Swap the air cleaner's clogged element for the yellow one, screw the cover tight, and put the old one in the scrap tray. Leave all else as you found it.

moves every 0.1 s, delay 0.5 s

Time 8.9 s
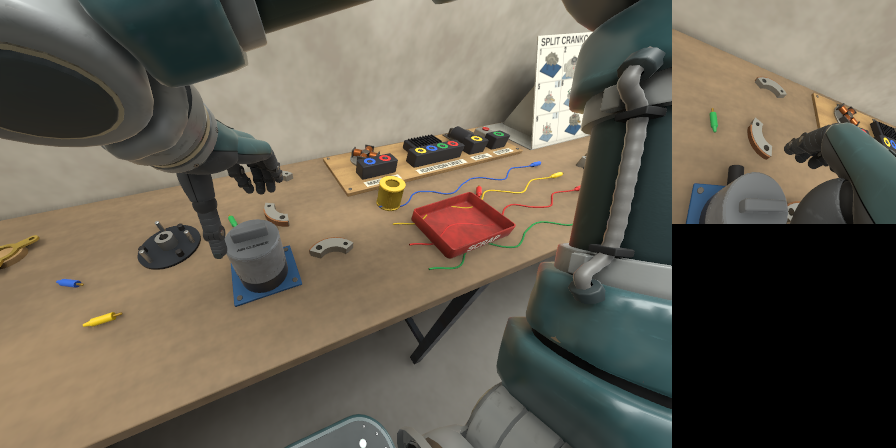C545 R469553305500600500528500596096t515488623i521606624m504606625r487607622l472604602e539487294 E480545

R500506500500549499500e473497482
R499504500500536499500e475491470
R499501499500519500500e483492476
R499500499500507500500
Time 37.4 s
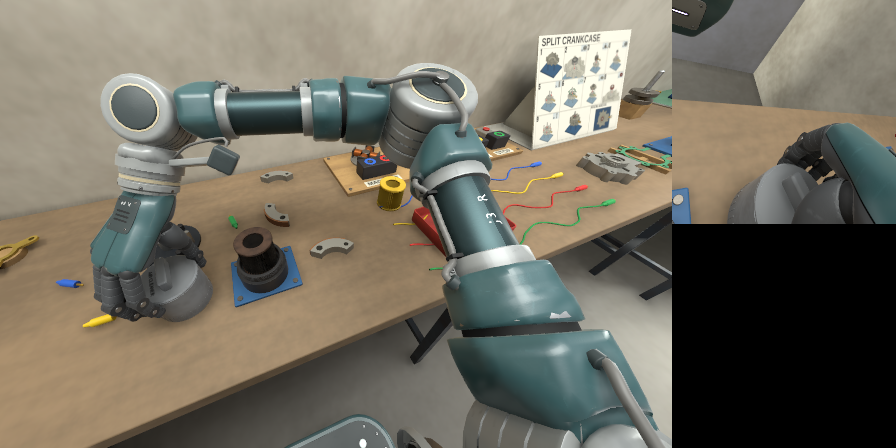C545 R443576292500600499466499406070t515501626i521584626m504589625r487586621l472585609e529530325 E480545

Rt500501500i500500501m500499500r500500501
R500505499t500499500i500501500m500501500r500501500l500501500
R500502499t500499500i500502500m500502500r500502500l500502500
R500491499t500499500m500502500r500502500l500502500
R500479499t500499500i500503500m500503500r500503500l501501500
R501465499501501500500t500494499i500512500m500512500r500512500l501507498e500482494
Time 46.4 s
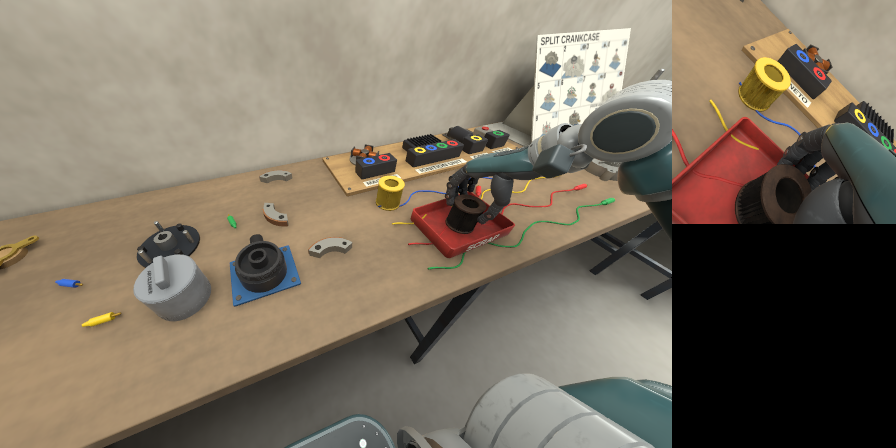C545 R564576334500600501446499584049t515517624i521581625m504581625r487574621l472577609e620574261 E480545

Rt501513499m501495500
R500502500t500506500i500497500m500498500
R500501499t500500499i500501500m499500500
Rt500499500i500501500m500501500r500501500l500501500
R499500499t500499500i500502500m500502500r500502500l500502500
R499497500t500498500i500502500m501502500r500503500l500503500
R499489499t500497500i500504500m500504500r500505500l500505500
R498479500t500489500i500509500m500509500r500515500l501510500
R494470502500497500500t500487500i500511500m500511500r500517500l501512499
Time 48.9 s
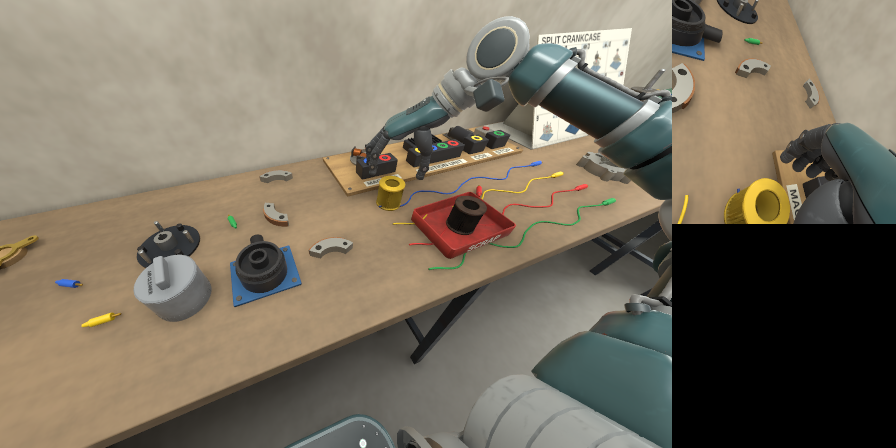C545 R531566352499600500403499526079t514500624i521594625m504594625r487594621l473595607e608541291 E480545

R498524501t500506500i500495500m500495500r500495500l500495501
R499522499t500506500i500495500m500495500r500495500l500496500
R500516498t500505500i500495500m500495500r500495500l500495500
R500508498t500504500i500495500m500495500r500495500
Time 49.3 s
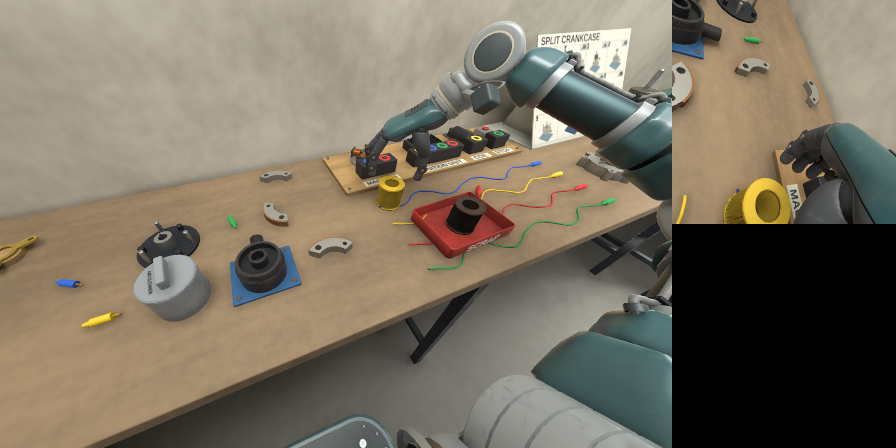C545 R530568353499600500403499526070t515505624i521590625m504590625r487591621l472591609e608541292 E480545

Rt500504500i500495500m500495500r500495500l500496500
R499500499t500504500i500495500m500495500r500495500l500496500
Rt500499500i499500500m500495500r500495500l500496500
Rt500503500i500499500m500499500r500495500l500497500
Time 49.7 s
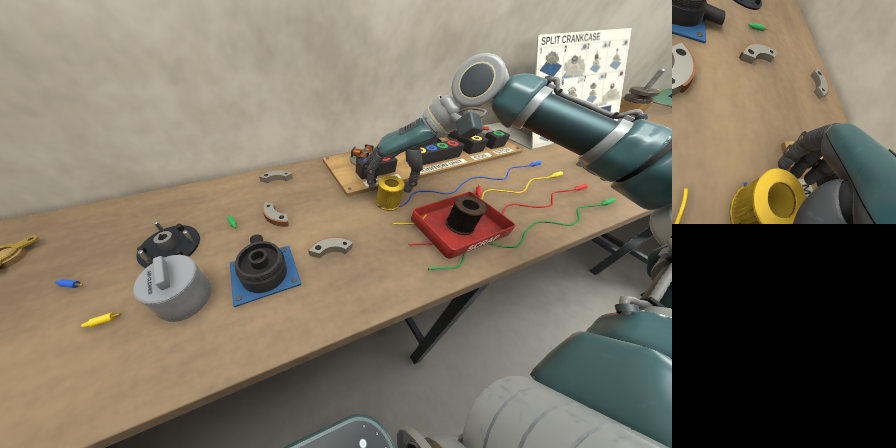C545 R530576354499600500403499526058t515512624i521584625m504584625r487585621l473584609e608544291 E480545

Rt500509500i500497500r500497500
Rt501515498i500494499m500499499
Ri500493499m500497499
Ri500491499m500494499r500498500l500498500
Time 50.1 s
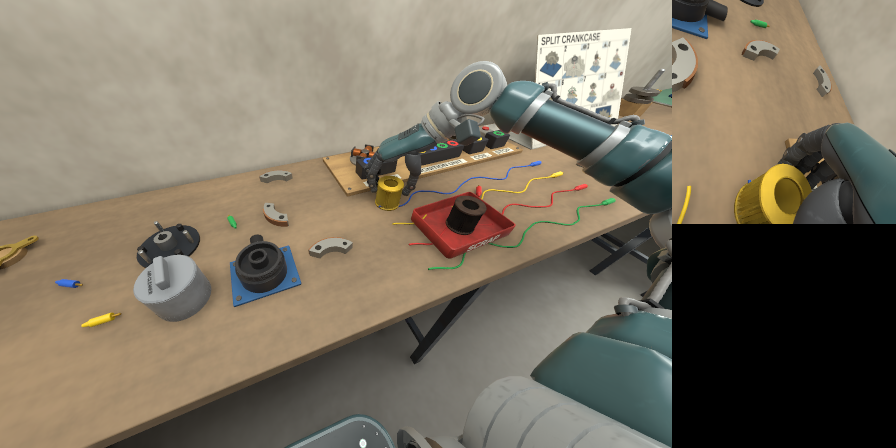C545 R530577354499600500403499526052t515513624i521580626m504579626r487578622l473579609e609544291 E480545

R499494499t500511499
R499484499t500512499
R498470498m500495499
R496457496500499500500e494484504
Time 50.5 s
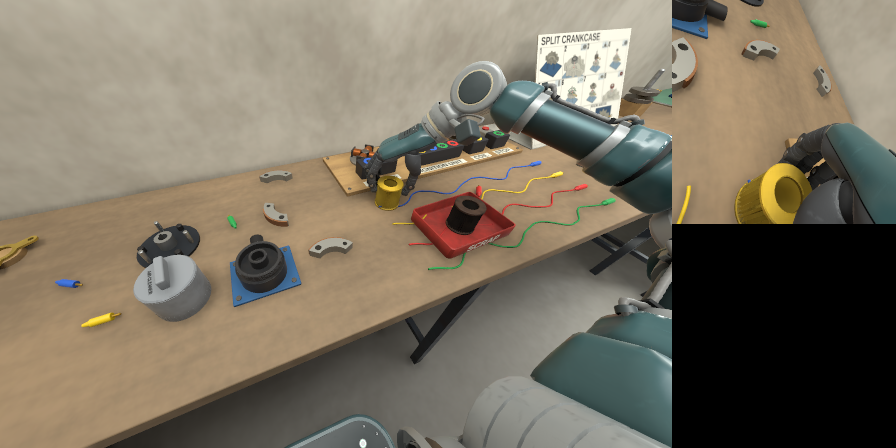C545 R530577354499600500403499526050t515516624i521581625m504580625r488575622l473577609e609544291 E480545

R488455490500497500500
R475465480500495500500
R462480469500492500500
R452491461500490500500e489486508
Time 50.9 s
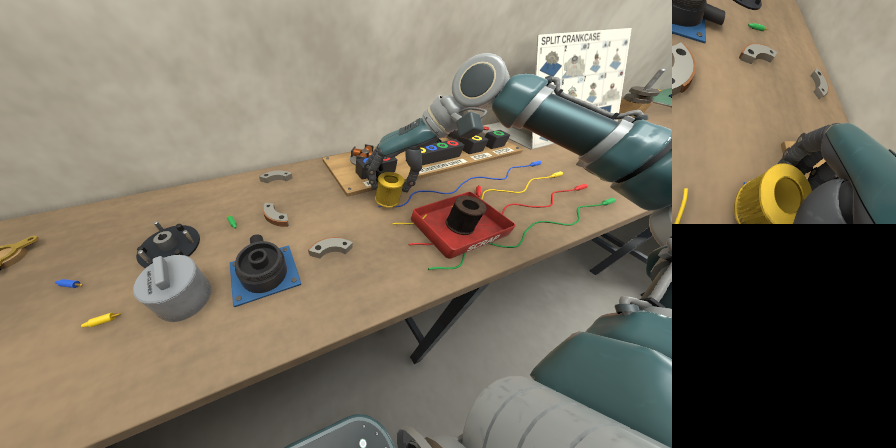C545 R530572354499600500403499526050t515515624i521580625m504579625r488573622l473576609e608543292 E480545

R447497457500489500500e486483510
R446499456500489500500e483482512
R446499456500489500500e480482514
R446500457500490500500e475480515
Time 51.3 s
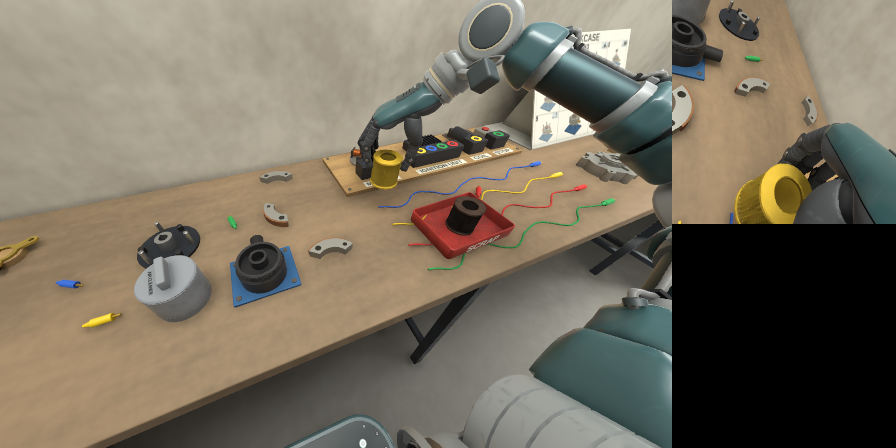C545 R521558347499600500402499519050t515515624i521580625m504579625r488573622l473575609e604536294 E480545

R446499457500489501500e471478516
R446499456500489501500e467477516
R449499458500490501500e465478515
R454501462500491500500e464481514
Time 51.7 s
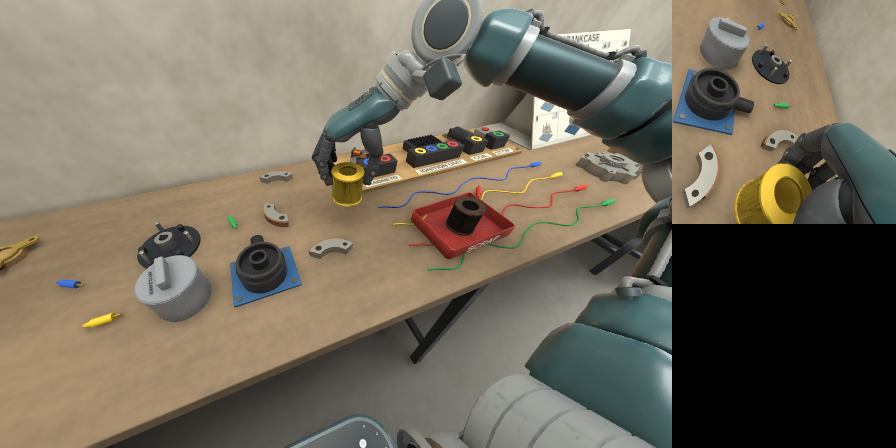C545 R501558330500600500400500504050t515515624i521580625m504579625r488573622l473575609e597529299 E480545

R465504472500493501500e472488511
R479510483500496501500e484496508
R492511492499498501500e494502504
R498507497
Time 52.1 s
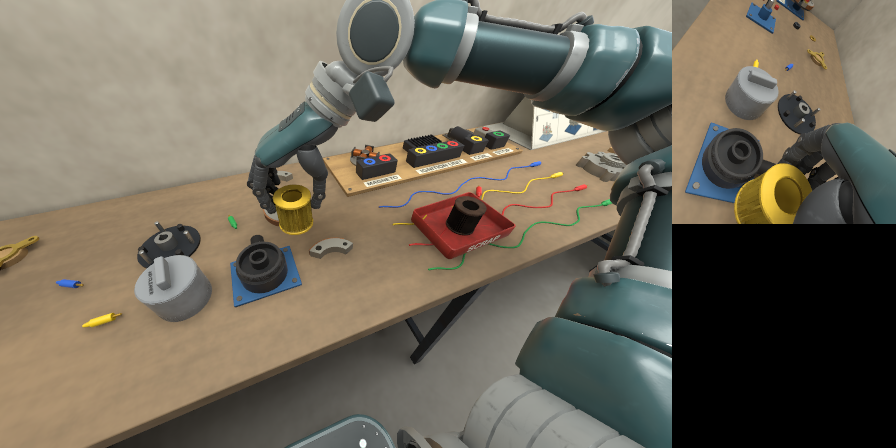C545 R480558313500600500401500489050t515515624i521580625m504579625r488573622l473575609e584518306 E480545

hold
hold
R499505500
R500510500
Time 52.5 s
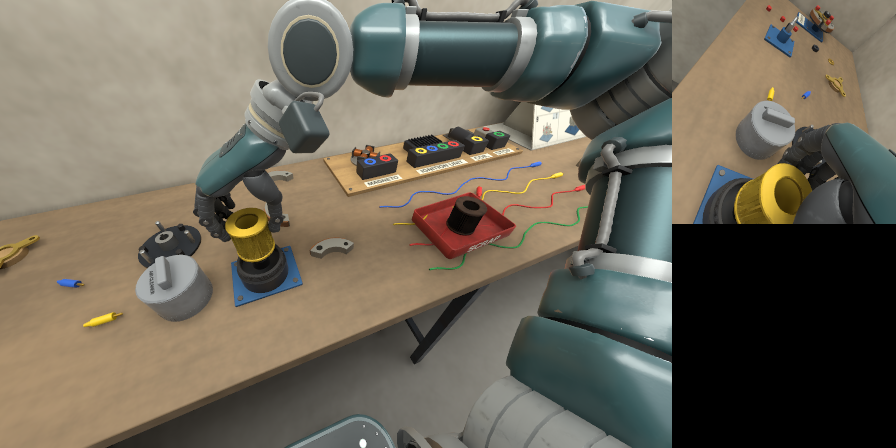C545 R470561305500600500402500483050t515515624i521580625m504579625r488573622l473575609e575515309 E480545

R500513500
R500513499
R499513499
R500513499
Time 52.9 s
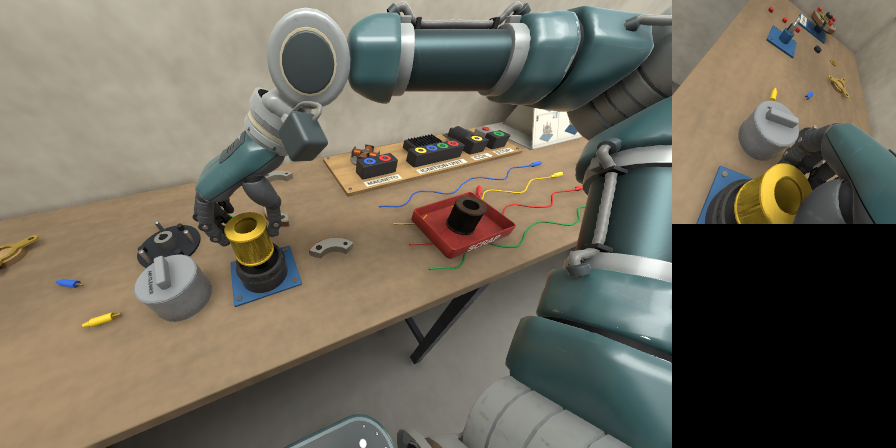C545 R470562305499600499402499482050t515515624i521580625m504579625r488573622l473575609e575515309 E480545

R500508499
R500503499501500500500
R499500499
hold
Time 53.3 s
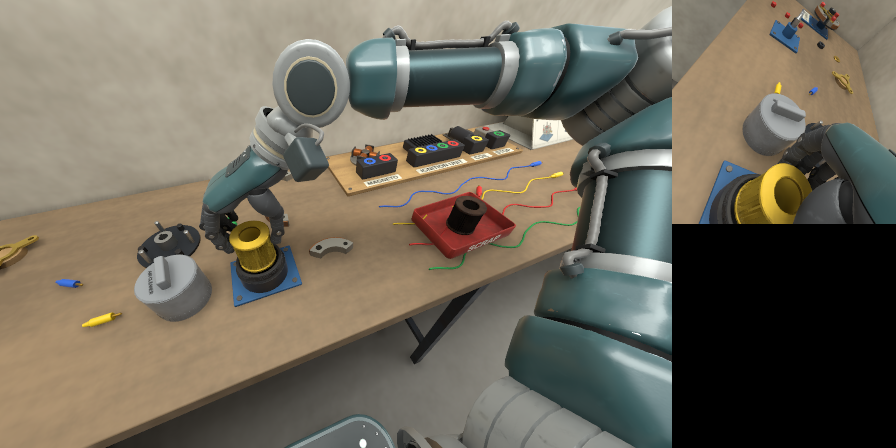C545 R470567305499600499402499482050t515515624i521580625m504579625r488573622l473575609e575518311 E480545

hold
hold
Rt501510499i499494500m501497500
R499499499t500503500i500498500m500499500
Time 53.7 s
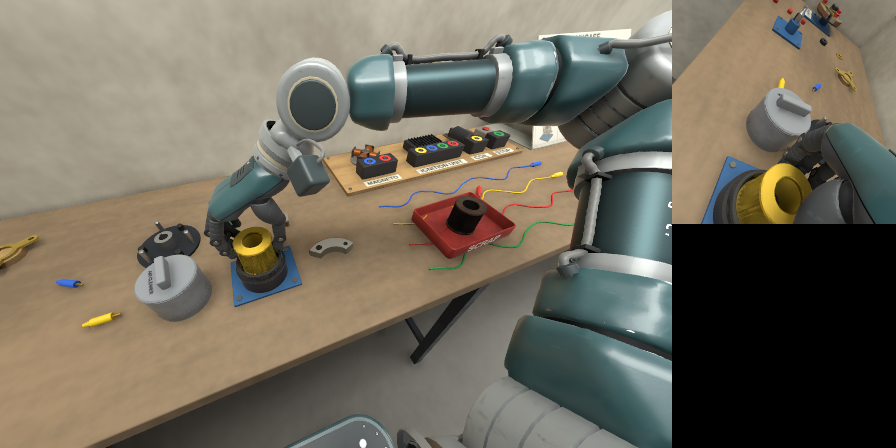C545 R470569305499600500402499482050t515515624i521580625m504579625r488573622l473575609e575518311 E480545

Rt500499500i500501500m500501500r500501500l500501500
R500499499t500499500i500501500r500502500l500502500
R500498499t500498500i500502500m500502500r500503500l500503500
R500496499t500498500i500502500m500502500r500503500l500503500
R499489499t500494500i500505500m500505500r500507500l500507500
R499480498500499500500t500489500i500510500m500510500r500516500l500515498e500493496
R496473497500495500500t500486500i500514500m500514500r500518500l500517496
R491472496500487500500t500484499i500516499m500517499r500519500l500516495
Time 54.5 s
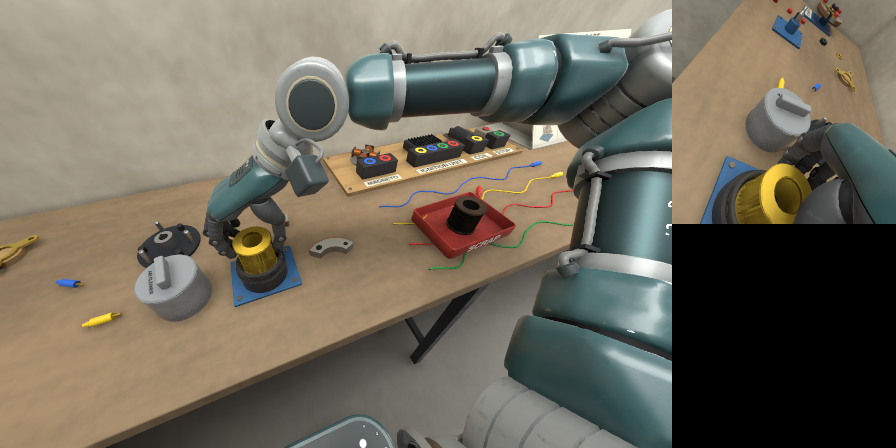C545 R470569305499600500402499482053t515513624i521582626m504581626r488574622l472576609e575518311 E480545

R481481493500472500500t500486498i500512498m500515499r500515500l500512495
R473491490500457500500i500507499m500509500r500510500e450513527
R466498488500448499500e434516529
R464500487500444500500
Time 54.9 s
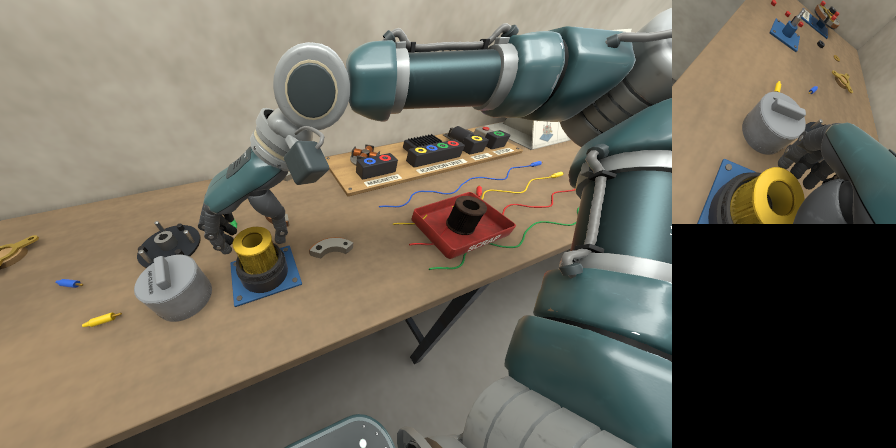C545 R470564305499600500402499481071t515504625i521590626m504589626r487588622l472590608e575516310 E480545

R464501486500443500500e415528521
R465503486500444501500e413526510
R467505487500447500500e417517497
R471508488500453500500e428510488
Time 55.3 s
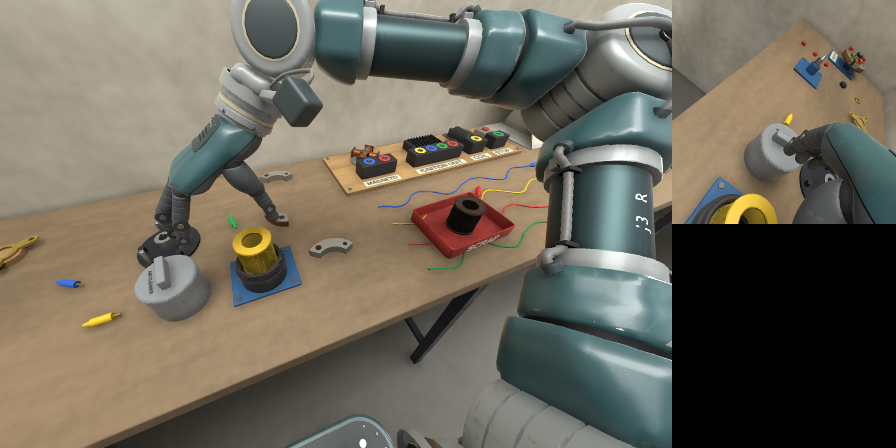C545 R462557303500600500419499441096t515489623i521606624m504606625r487606622l472604602e557520319 E480545

R481512492500468500500
R491516496500483500500
R498512499
hold
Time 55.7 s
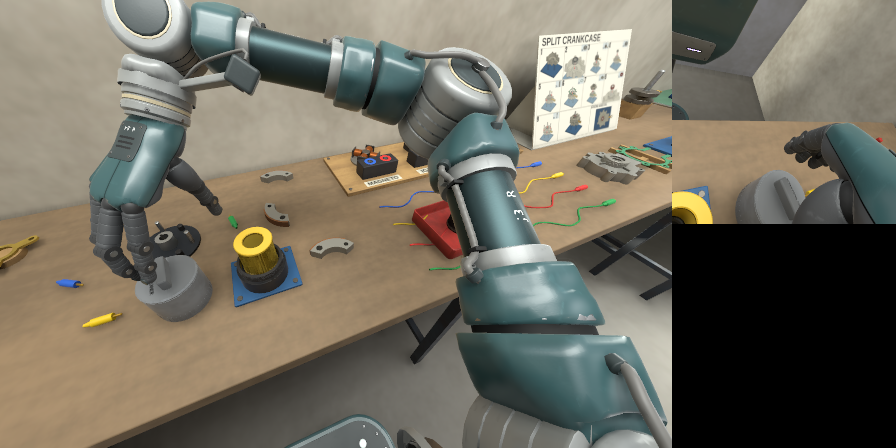C545 R448558297500600499483499401096t515488623i521606624m504607625r487607622l472604602e523529323 E480545

R500500499501500500500
hold
hold
hold
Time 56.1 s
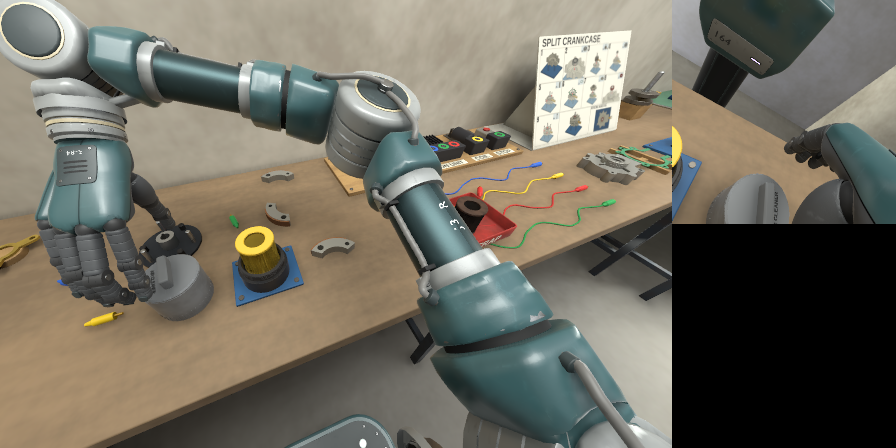C545 R442563295500600499523499403096t515488623i521606624m504607625r487607622l472604602e511532321 E480545

hold
R501500498
hold
hold
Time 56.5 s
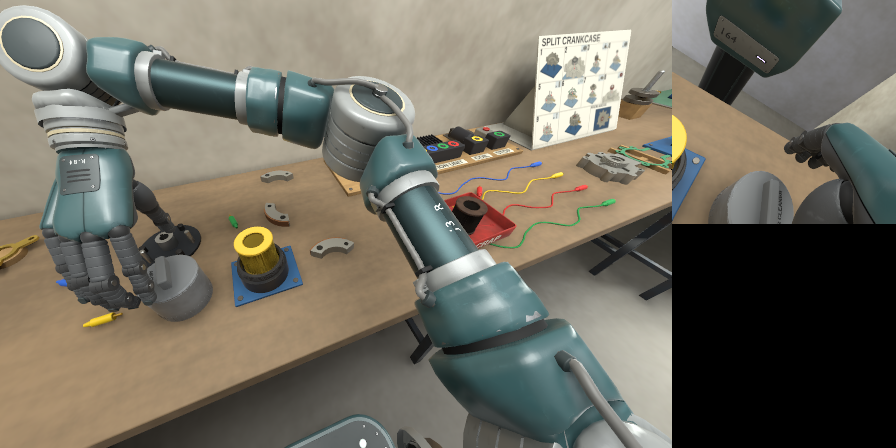C545 R442563295500600499523499403096t515488623i521606624m504607625r487607622l472604602e510532321 E480545

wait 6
R499507499t500510502i500491502m500495500r500495500l500497502
R498514498t500511502
R498523498t500509501i500493501m500495500e500510503
R499527498t500505500i500496500m500495500r500496500l500497502e501512504
R500525498t500504500m500495500l500496502e502512504
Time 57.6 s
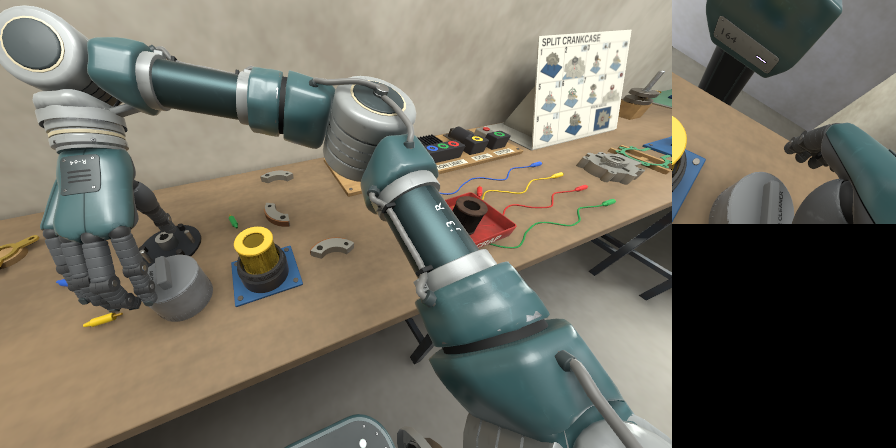C545 R442563295500600499523499403096t515488623i521606624m504607625r487607622l472604602e511532321 E480545

R500519498t500505500i500497500m500495500r500496500e501510503
R499509499t500505500i500497500m500495500r500496500l500498501
R500503499t500505500i500497500m500495500r500496500l500498501
R500500499t500499500i500502500m500495500r500496500
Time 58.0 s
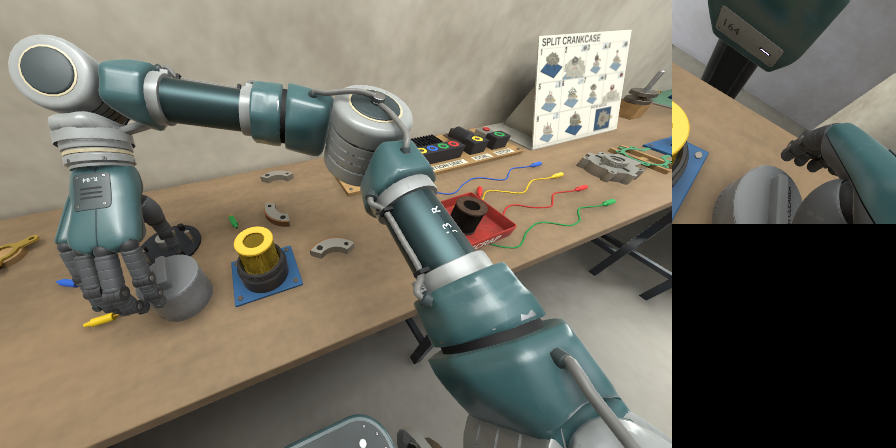C545 R441570295501600499523499403085t515499625i521596626m504601625r487602622l472601604e511535322 E480545

Rt500508500i500498500m500499500r500494500l500495502
Rt501525499i499489501m500495500l500495502
Rt502540494i499480500m500491499
Rt503541493i499478500m500487499
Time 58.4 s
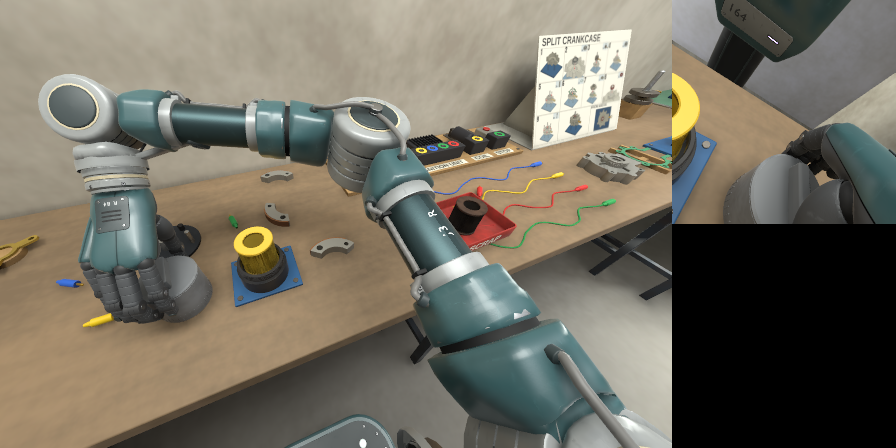C545 R441576295500600499523499403076t515503624i521593626m504594625r488595622l472597606e511538323 E480545

Rt503540492i499476499m501485499r500495500l500498501
hold
R499495499500499500500r500495500
R499485499500497500500
R500468499500493500500
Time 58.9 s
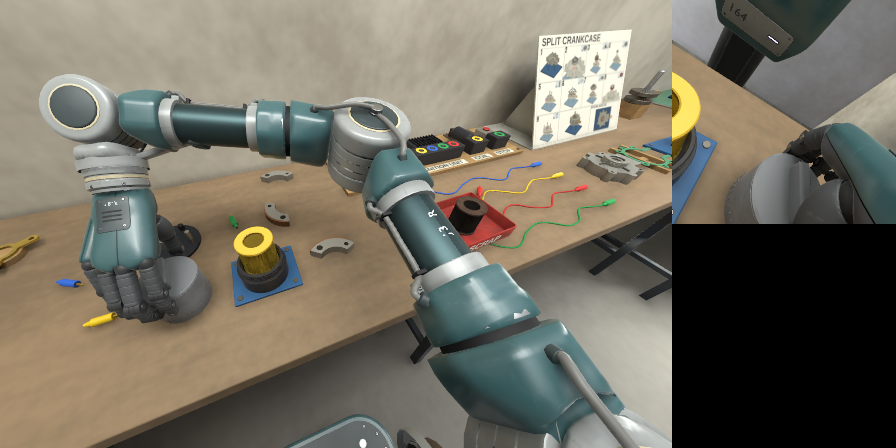C545 R441576295500600499523499403073t515507625i521594626m503595625r488590622l472592608e511538323 E480545

R500450499500489500500e486476487
R504447500500485500500t501540492r501495500e486473485
R510458502500482500500e493468485
R515470504500480500500e503448477
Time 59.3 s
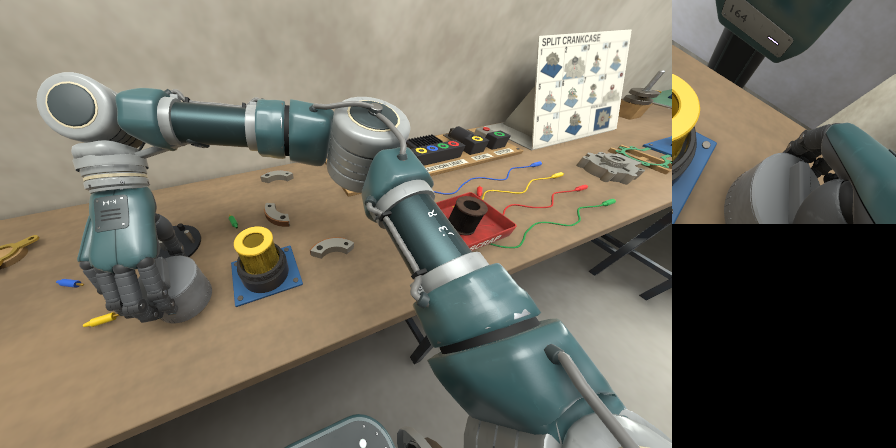C545 R441574295500600499525499403072t516507625i521593625m504594625r487589622l472590609e511537322 E480545

R519477507501479500500e509427463
R526486509501475500500e511423451
R533495511501472501500e513438453
R536498514500470501500e512453456
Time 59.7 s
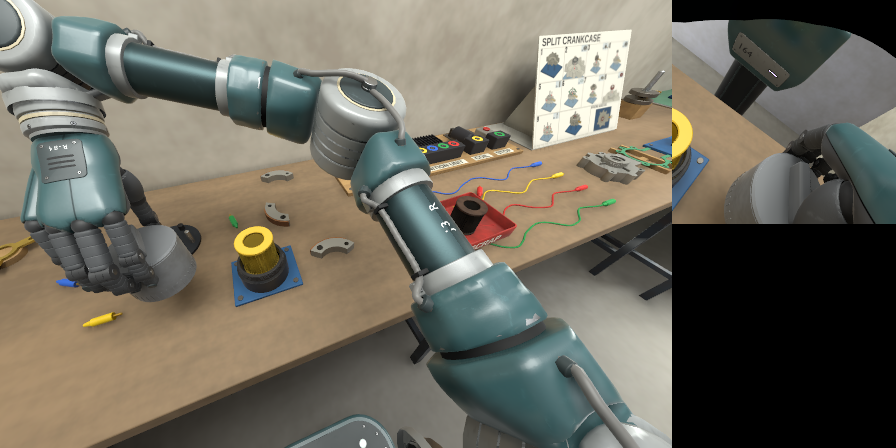C545 R443556295500600499543499410072t516507625i521593625m504594625r488589622l472590609e507527317 E480545

R540499517500466500500e515465465
R544502518500461499500e525480486
R536515514500462499500t500540491e530503517
R521529508500468500500e523524539
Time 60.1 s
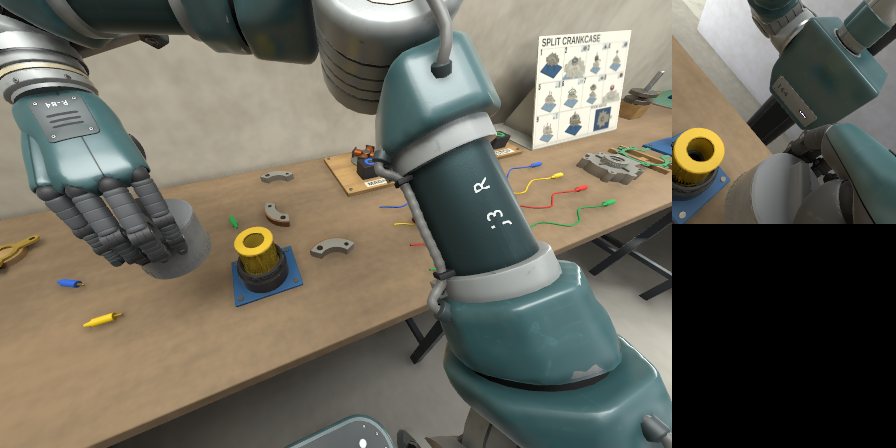C545 R453550299500600500570500429072t516507625i521593625m504594625r488589622l472590609e511500301 E480545

R506533504501476500500e511531539
R500527500501483500500e503527529
R499515498501491500500e500517516
hold
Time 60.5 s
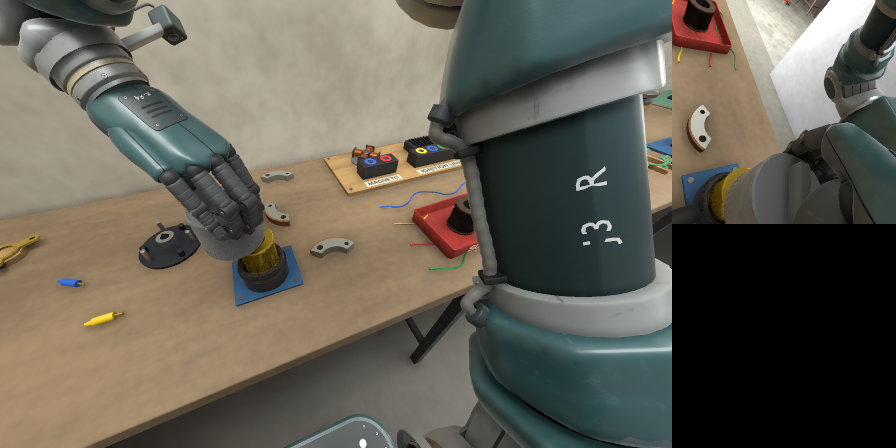C545 R469551306500600500596500471072t516507625i521593625m504594625r488589622l472590609e521491295 E480545

hold
hold
R499500499
hold
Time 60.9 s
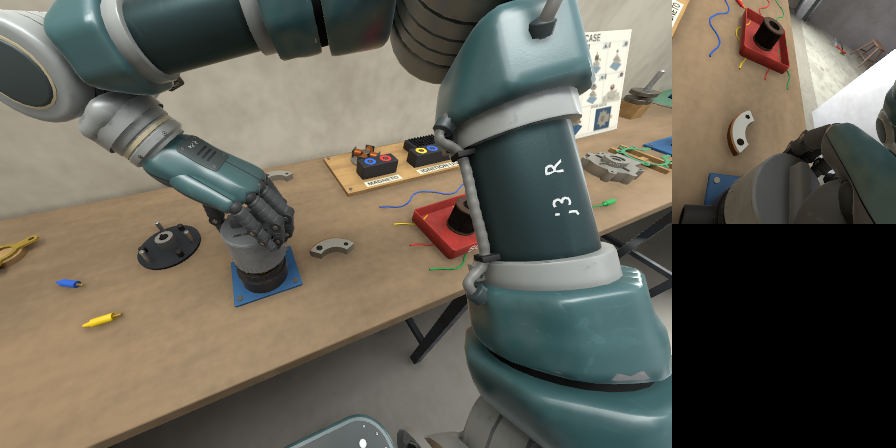C545 R471562307500600500600500496072t515507624i521593625m504594625r488589622l472590609e524501307 E480545

R497503499
R495506499
R496508499
R498508499500501499500
R500506499500511499500
R500503500500526500500e501502502
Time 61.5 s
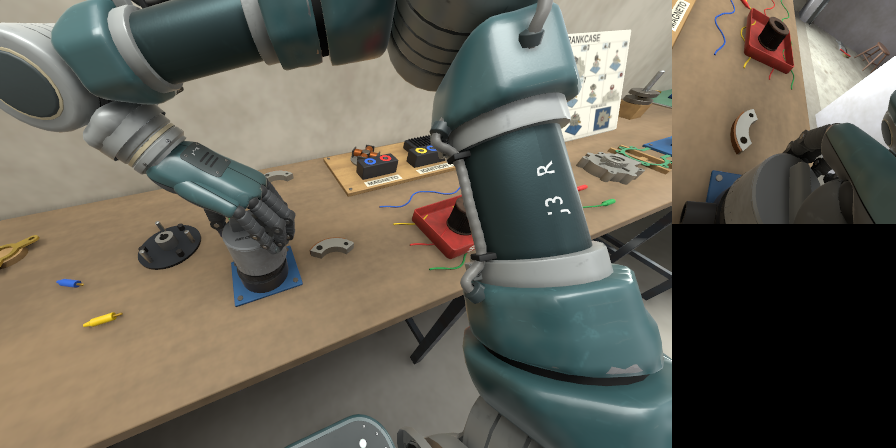C545 R471563307500600501600500496072t515507624i521593625m504594625r488589622l472590609e523501307 E480545

R501502501500542501500e508509509
R502502501500554500500
R503502501499561500500t504540492r500495500e527517518
R503502500500563500500
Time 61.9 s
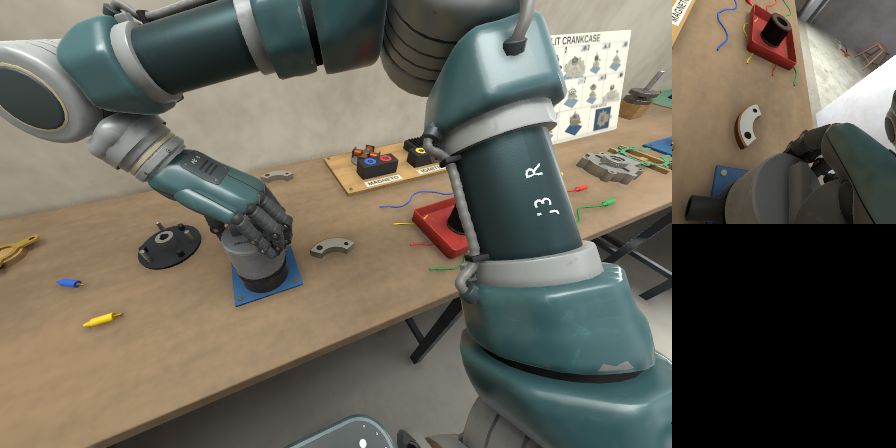C545 R470566307501600500600499495072t514507624i521593625m504594625r488589622l472590609e522503308 E480545

R503502499500563500500e548524520
R503502499500564499500e556537524
R503502499500564500500e562547523
R502502498500564500500e562543513
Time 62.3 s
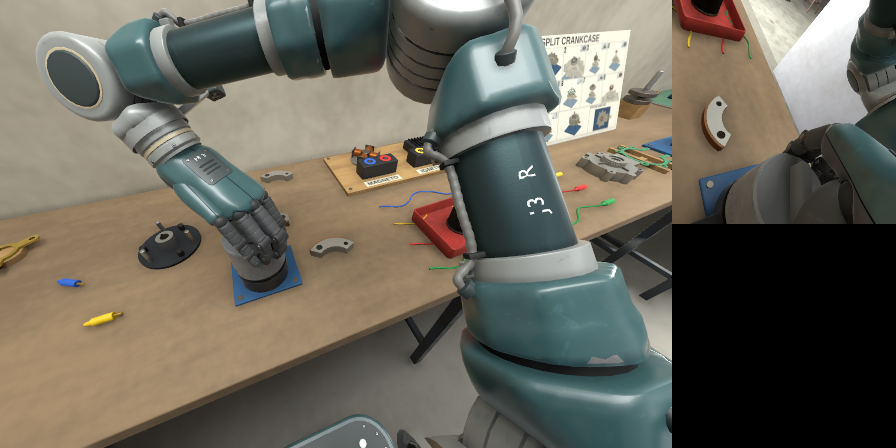C545 R470566308501600500580499439072t513507624i521593625m504595625r488590622l472590609e528506312 E480545

R502502498500564500500
R501502498500564500500t505540492i499475500
R500502497500562500500e549483473
R499502498500561500500
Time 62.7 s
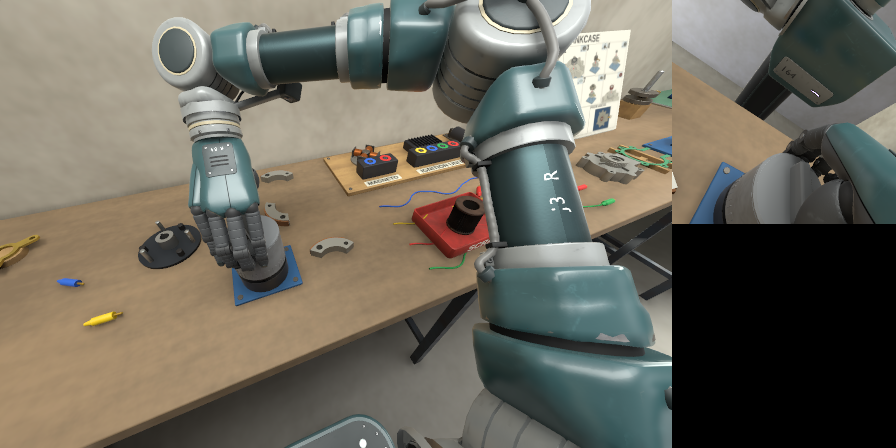C545 R471566307500600500506499400072t514507624i521593625m504595625r487590622l472590609e548518320 E480545

R499501497500558500500e528465464
R499501497500554500500
R498501497500551500500e502447454
R497501498500550500500
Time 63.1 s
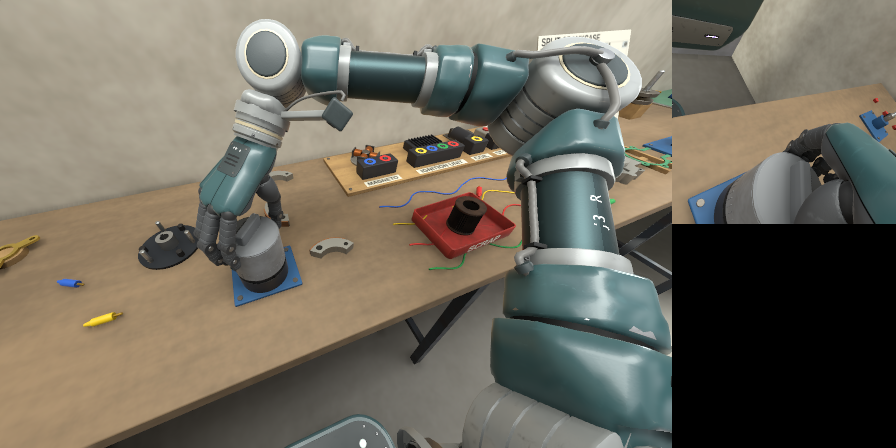C545 R472566306500600500428500431072t515508624i521594625m504595625r487590622l472590609e570521316 E480545

R497501498501549500500t500539492e471434437
R497501498501549500500
R496501498500551499500e448448433
R496501499500553499500e449468456
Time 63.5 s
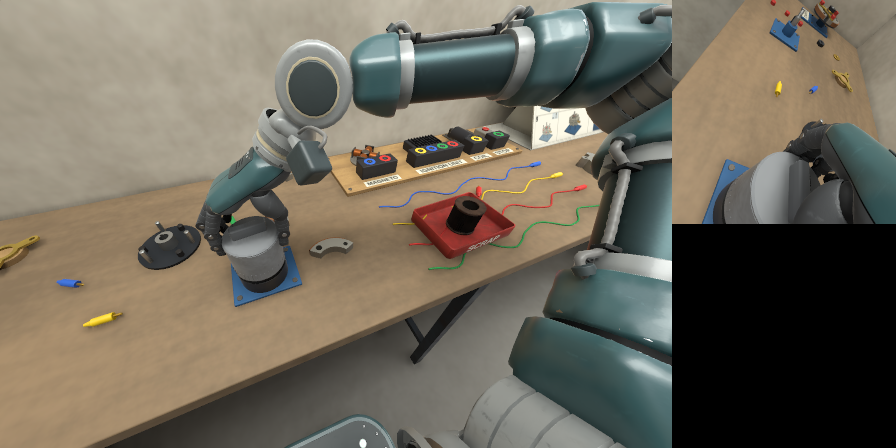C545 R471566305499600499400499500072t517508625i522594625m504595625r487589622l472590609e576505301 E480545

R496501500500557500500e452485487
R497501501500561500500e453498514
R497501502500563500500e450508531
R497501502500563499500e450518543
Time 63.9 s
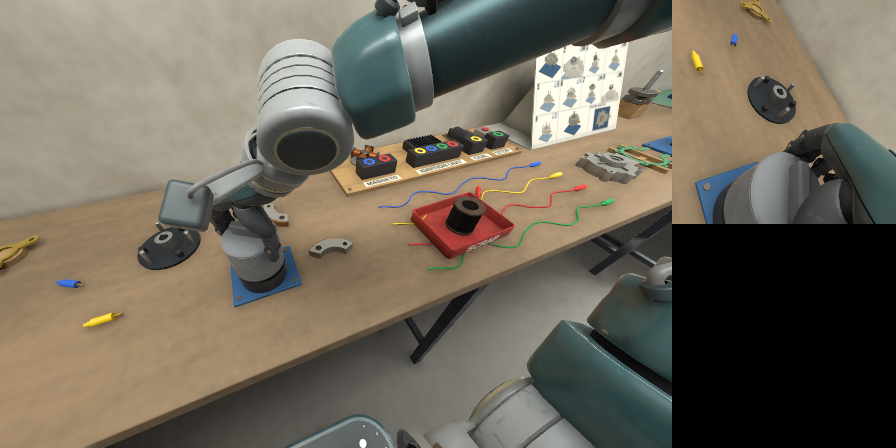C545 R470566304499600500422499563072t516507624i522593626m504594625r487589622l472590609e561481276 E480545

R497501502499562499500e453527552
R498501502499562499500e457528543
R499501502499562499500
R500501502499562499500
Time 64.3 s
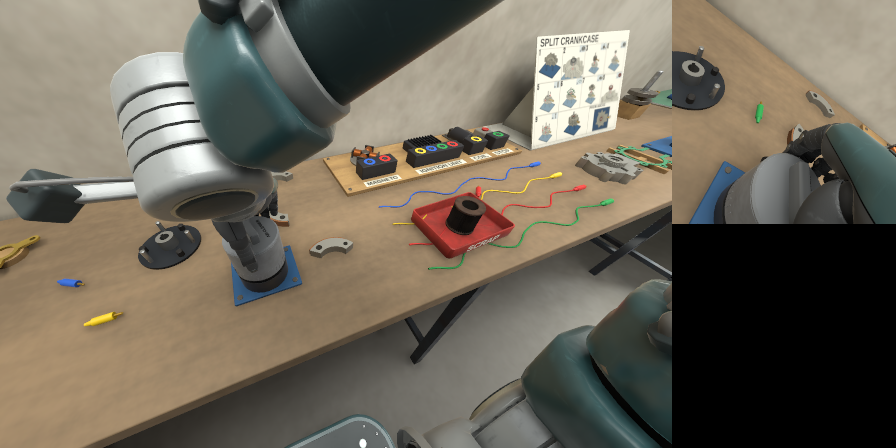C545 R469566305499600500480499598072t515507624i521593626m504594625r487589622l472590609e547477273 E480545

R501501502499562500500
R501501501499558500500e475502493
R501501500499546499500e475493477
R500500500499532500500e477490471
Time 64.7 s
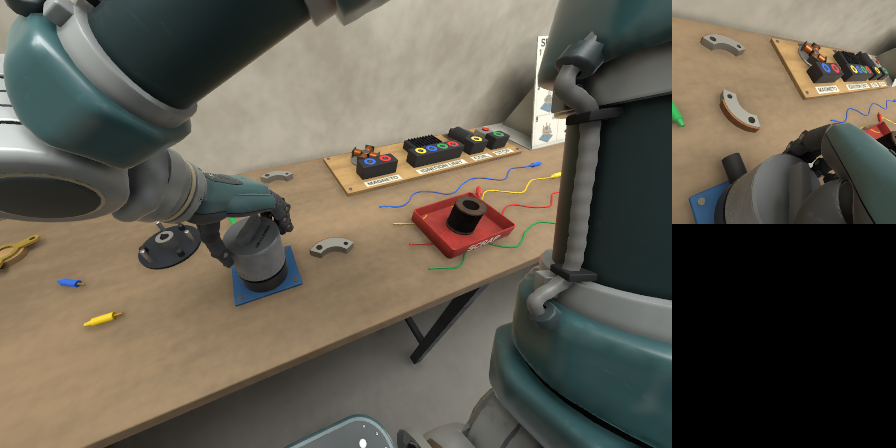C545 R469566306500600501569499572072t514507624i521593626m504594625r487589622l472590609e525487291 E480545

R499500499499516501500
hold
hold
R499499499t503536494i499478499m500487499
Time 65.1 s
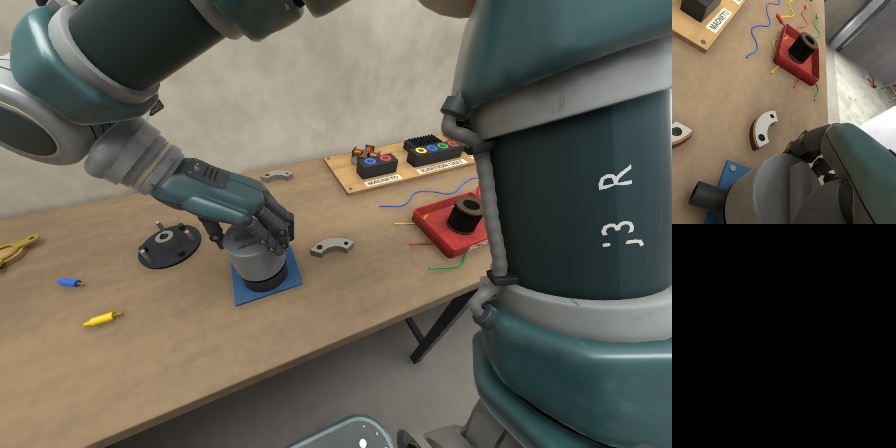C545 R470566307501600501600499499072t514507624i521593626m504594625r487589622l472590609e515487287 E480545

R500498499500499500500t501517499i499490501m500494500r500498500
R501497499t500499500i500501500m501500500r500501500
R501496499500499500500m500501500l500501500
R501495499t500499500i500502500m500502500r500502500l500502499
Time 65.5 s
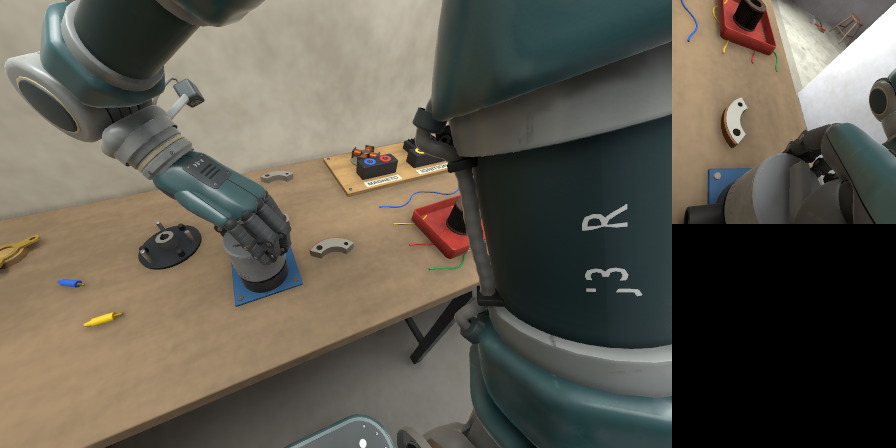C545 R470566308501600500598499478072t514507624i522593626m504594625r487589622l472590609e512486282 E480545

R501495498500497500500t500499500i500502500m500502500r500503500l500503499e504500503
R501498498500487500500t500498500i500504500m500504500r500504500l500505498e511504513
R500500498500473500500t500489499i500506500m500509500r500509500l500508497e518509525
R499500499500457500500t500484498i500506500m500509500r500513500l500508497e522508524
R498500499500446501500t501485498i500506499r501511500l499511495
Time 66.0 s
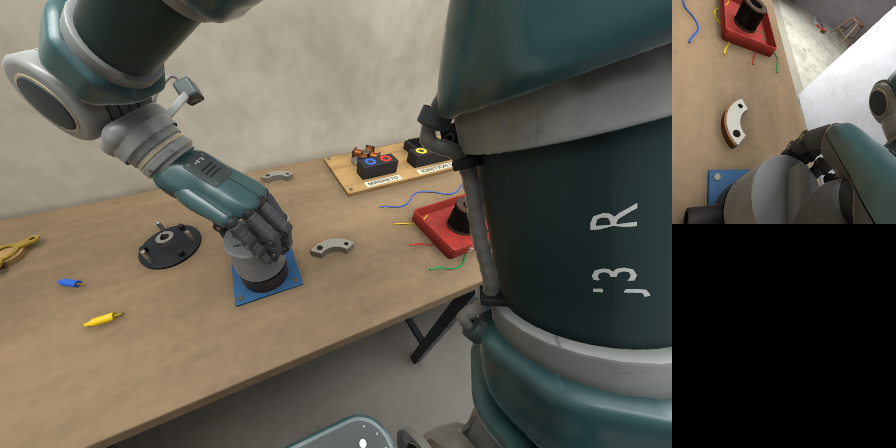C545 R470565308501600500598499479077t514503624i521595626m504596625r487590622l472590609e513485282 E480545

R497500498500440501500t501494499
R497500497501439500500t500501500
R498500497501438500500e540500508
R499500497500438500500l500502499
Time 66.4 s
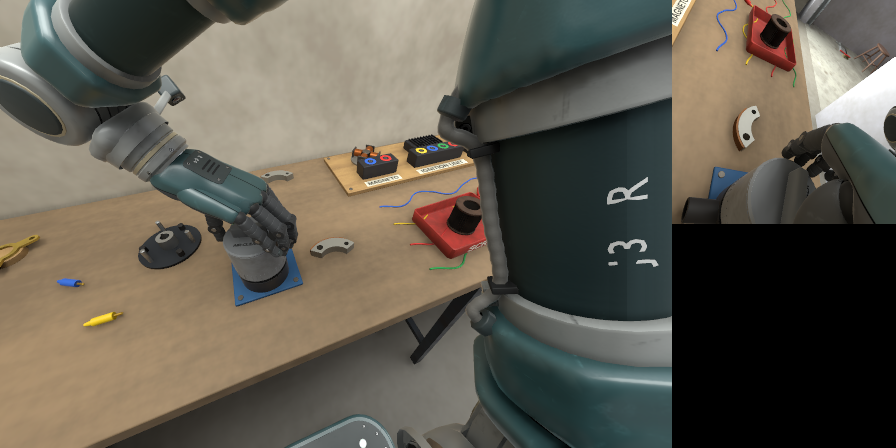C545 R470565307501600500599499513096t515492624i522602625m504605625r487601622l473596606e519487289 E480545

R500500498500439501500e555512518
R500501498500439501500
R500500497500438501500
R500501497500439500500e561540525
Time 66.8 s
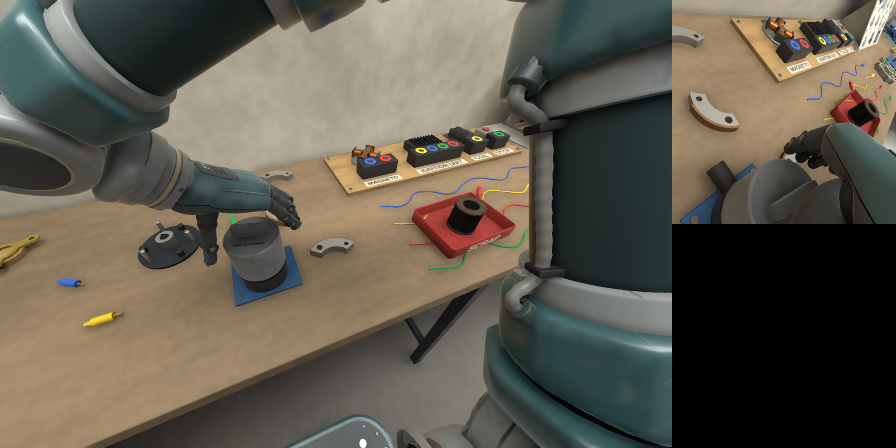C545 R469565307500600500556499583096t515488623i522606624m504606625r488607622l472603603e532487292 E480545

R501501498501442500500
R501501498500445500500
R502501498500447500500e538547518
R502501499499449500500
